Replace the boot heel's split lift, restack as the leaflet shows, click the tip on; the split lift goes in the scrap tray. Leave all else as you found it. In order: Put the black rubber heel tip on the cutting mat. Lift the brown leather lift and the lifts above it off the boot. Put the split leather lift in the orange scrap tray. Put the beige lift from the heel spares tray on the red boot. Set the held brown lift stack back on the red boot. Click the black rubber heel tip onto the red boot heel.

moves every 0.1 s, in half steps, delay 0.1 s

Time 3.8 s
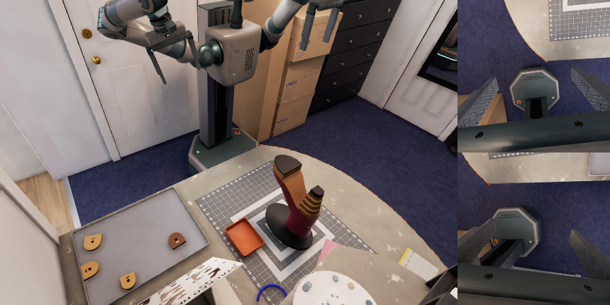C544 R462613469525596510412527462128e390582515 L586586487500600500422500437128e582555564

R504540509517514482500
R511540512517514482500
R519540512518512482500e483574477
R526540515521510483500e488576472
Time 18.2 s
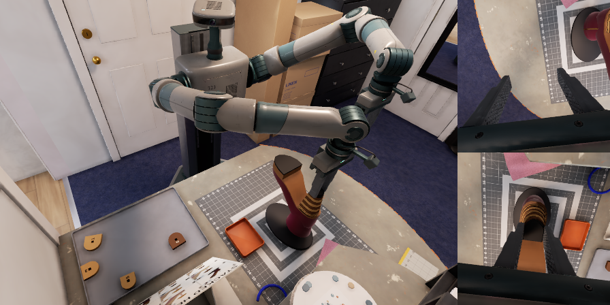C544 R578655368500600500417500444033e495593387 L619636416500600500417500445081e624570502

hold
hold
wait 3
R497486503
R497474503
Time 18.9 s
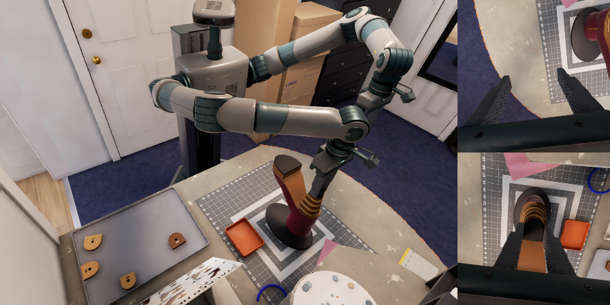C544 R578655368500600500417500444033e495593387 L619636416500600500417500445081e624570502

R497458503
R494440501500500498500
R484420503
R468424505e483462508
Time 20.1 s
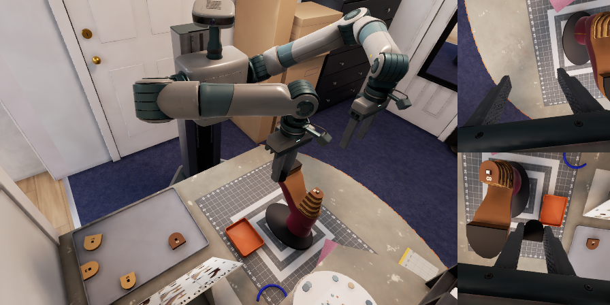C544 R543642372501600499417500444033e461581379 L611637407500600500417500445081e620569494

R399580535e407534476 L416508406
R421600540e429544477 L416508408
R440614544e452552476 L416510408
R450620544e464554477 L419510409498498500500
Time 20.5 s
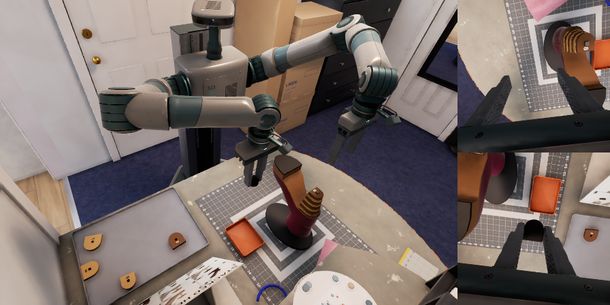C544 R527654377501600500417500444033e442586375 L598638392500600500417500445081e609570476

R455622545e472554477 L423510412
R455622545e475556479 L427510422
R457620544e481560480 L441520437
R457622544e485562481 L455534455
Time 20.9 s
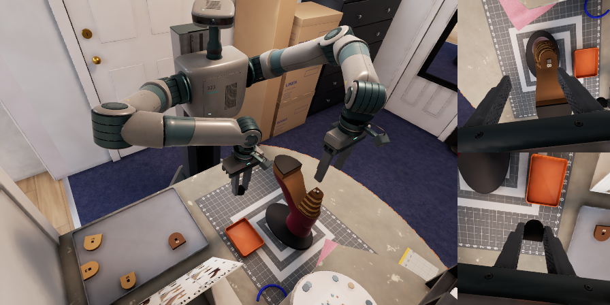C544 R517679385500600500417500444033e436595371 L582641374500600500417500444081e596574460

R459622544e490564482 L476540473
R460620544e496568482 L490538490
R465612536e499566484 L500524500
R473600528
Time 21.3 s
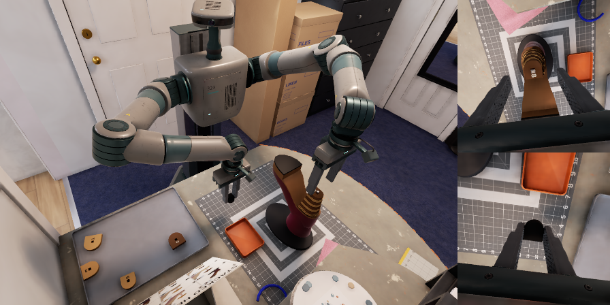C544 R510701392500600500417500444033e433606368 L578648369500600500417500444081e590579454

R483580518 L501500504
R492558510
R499532504
hold
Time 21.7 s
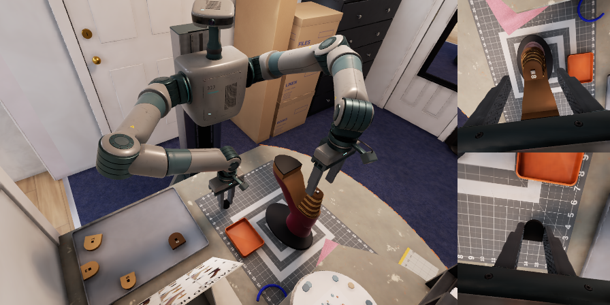C544 R507716395500600501417500444033e434616366 L578648369500600500417500444081e591580454

hold
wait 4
R505498503 L505500505
hold
hold
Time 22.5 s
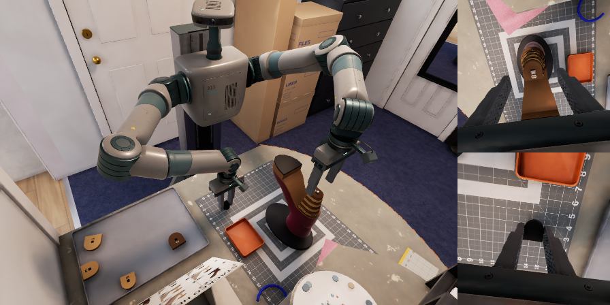C544 R507716395500600500417500444033e434617366 L578648369500600500417500444081e591580454

hold
hold
R498508502 L499512504
R498518502 L499530504502500502500
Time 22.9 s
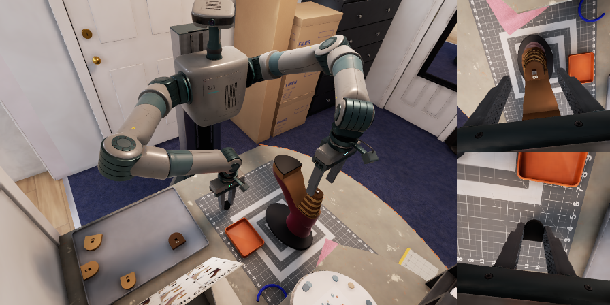C544 R508716395500600500417500444033e435617366 L578649369500600500417500444081e591580454

R498528502 L499556504
R500532502 L500574502
R500530502 L500582502
R500524502 L499578504
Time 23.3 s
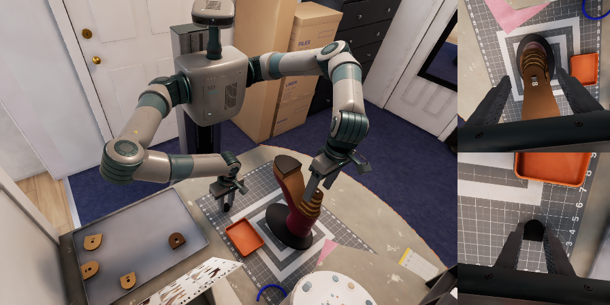C544 R507721395500600501417500444033e435620365 L578657369500600501417500444081e593584453

R500512502e506504499 L499564504
R501504504500500500525 L499550504
L501538504
L500530502e496514493
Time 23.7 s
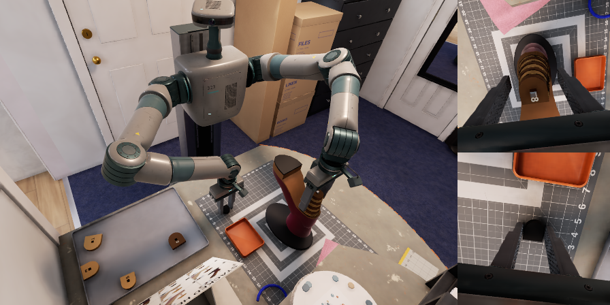C544 R507724395500600501417500444054e436621365 L578671369500600501417500444081e596589451

L500518502e497510495
hold
hold
L501498504
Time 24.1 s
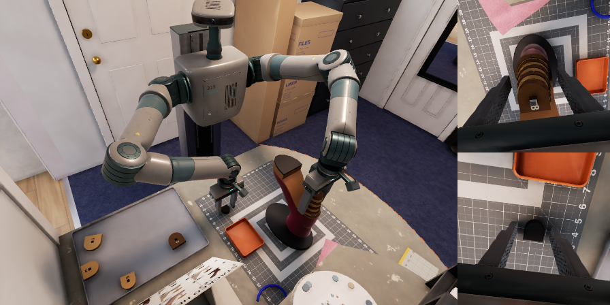C544 R507724395500600501417500444058e437621365 L578674369499600501417500444081e596590451

L501498504500500500460
L501498504500500500460
L500498502500500500460
L501498504500500500490
L501498504498500500490
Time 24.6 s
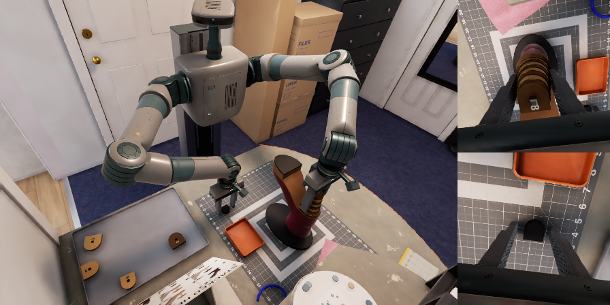C544 R507724395500600501417500444058e437621365 L578674369499600501417500444054e596590451

L501498504498500500490
hold
hold
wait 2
R500478502 L500478502
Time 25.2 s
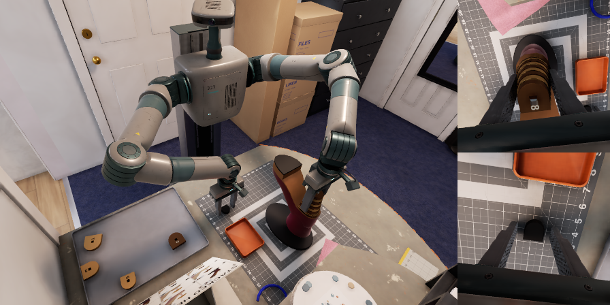C544 R507724395500600501417500444058e437621365 L578674369499600500417500444054e597590451

R500456500 L500456502
R503420497 L500424502500500498500
R509394494 L501402504
R521376485e493426514 L501388504
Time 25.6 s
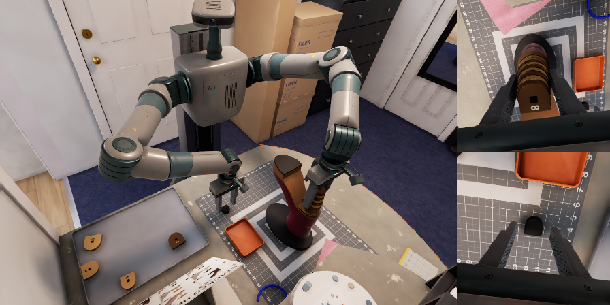C544 R508715395500600501417501444058e435618365 L578666369500600501417500444054e596588452

R531372475e501426516 L501388504
R538372467e506428517 L506396509
R541374464e512436518 L514410517
R543376464e520440518 L531438538
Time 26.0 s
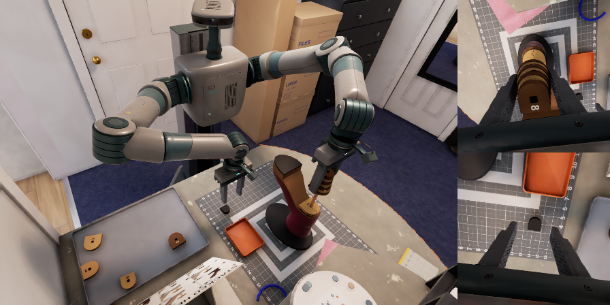C544 R513693390500600501417501444058e434604368 L578647369500600500417500444054e592580454

R545376463498500500500 L550464561e544472550
R545374463 L570486583e569472571
R545374463 L583494598e582476584
R545374461 L589498605e586484592
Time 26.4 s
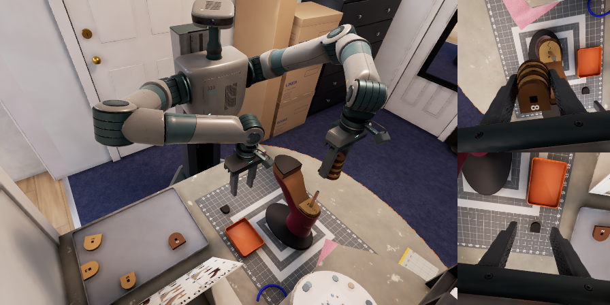C544 R520673383500600500417500444058e437593372 L586641378500600500417500444054e598574463

R549378463 L591496605e580490593
R562388464 L591498605e574496594
R579400466498500500509 L588498603e570500593
R600424472 L586498600e563504591
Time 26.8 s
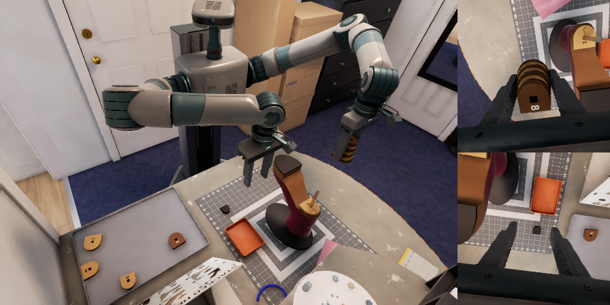C544 R531649376500600500417500444058e444584376 L604641398500600500417500444054e614571481

R618448476498500500513 L578498593e553506582
R630474484 L562498574e539508563
R634490487500502498506 L542498550e526508541
R631500490 L520496526
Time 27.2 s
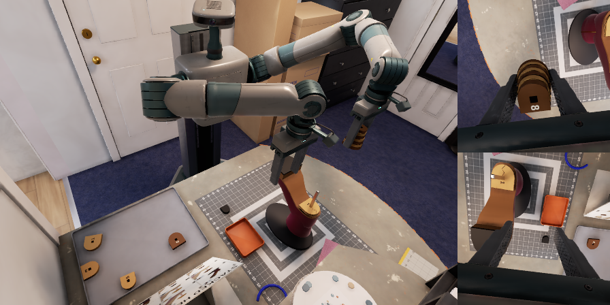C544 R552640371499600500417500444079e465581380 L617641414500600500417500444054e624571498

R622504487498500498503
R605516491
R580528493
R548540496
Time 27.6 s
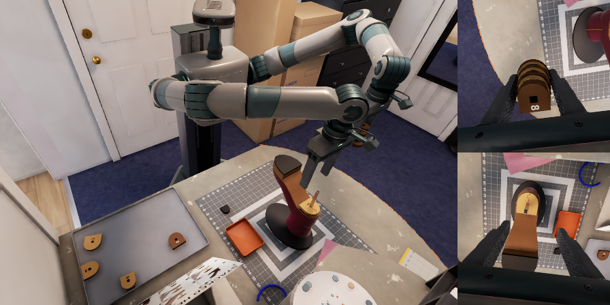C544 R574642370499600501417500444082e489585387 L619641416500600500417500444054e626571501

R522540497
R504528499
hold
hold
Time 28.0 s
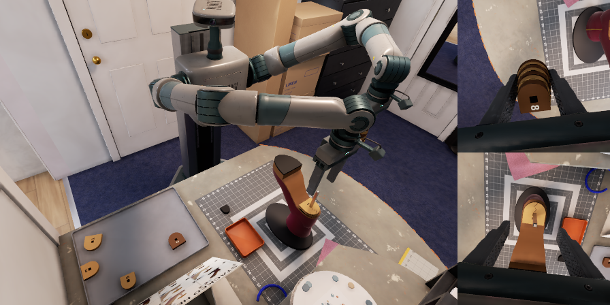C544 R578648369499600500417500444082e496590389 L619641416500600500417500444054e626571501

hold
L498498502
hold
R494500499 L496498501
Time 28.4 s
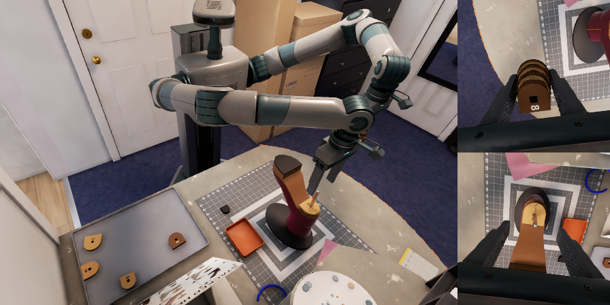C544 R578648369500600500417500444082e496590389 L619641416500600500417500444054e626571501

L494496499
hold
hold
hold
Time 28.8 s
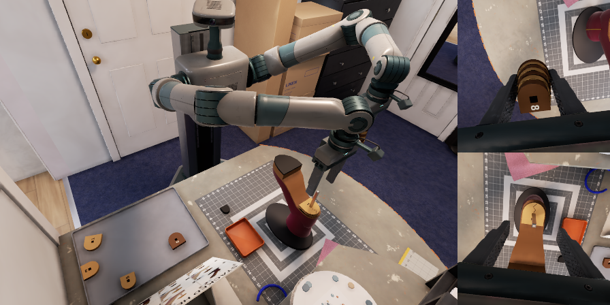C544 R578648369500600500417500444082e495590389 L619641416500600500417500444054e626571501

R496514501
R496532501
R496558501502500500500
R496578501
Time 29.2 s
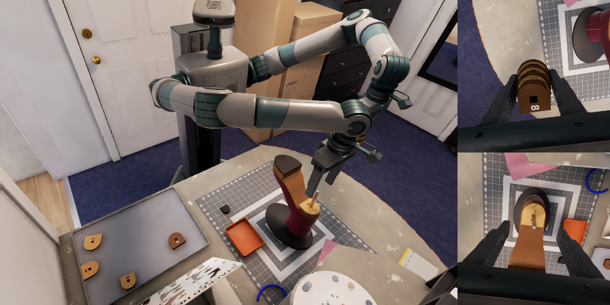C544 R578652369500600500417500444082e495591388 L619641416500600500417500444054e626571501

R497590503
R496588501e499540484
R496574501e501536487
R497560503e502530491
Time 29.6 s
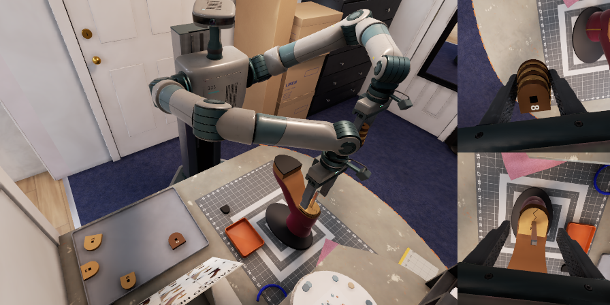C544 R578668369500600500417500444082e494598384 L619641416500600500417500444054e626571501

R497546503
R496534501
R496520501
hold
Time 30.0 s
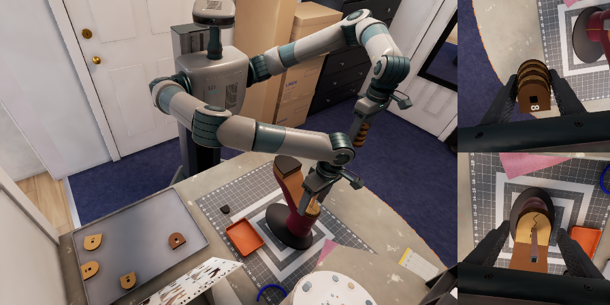C544 R578676369500600501417500444082e494602382 L619641416500600500417500444054e626571501

hold
R498496500500500498460
R498496500500500498460
R498498500500500500460
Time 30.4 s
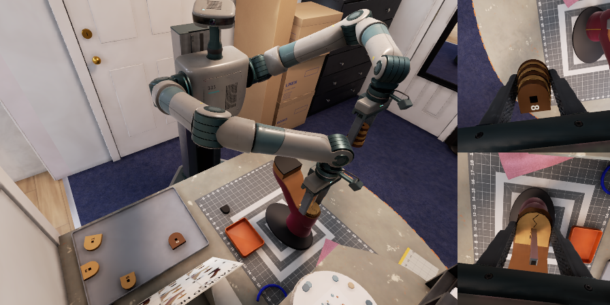C544 R578677369500600500417500444057e493603382 L619641416500600500417500444054e626571501

R498498500500500500490
R497498503500500500490
R496498501500500500490
hold
hold
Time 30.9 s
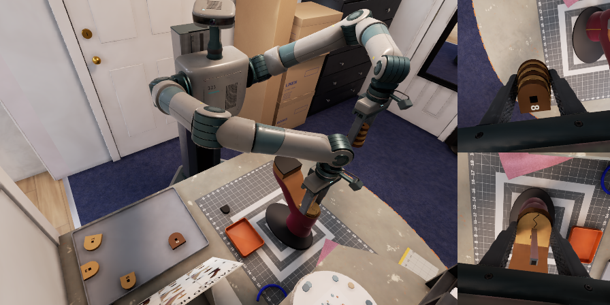C544 R578677369500600500417500444056e493603382 L619641416500600500417500444054e626571501

hold
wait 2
R498478502
R498456500
R498426500
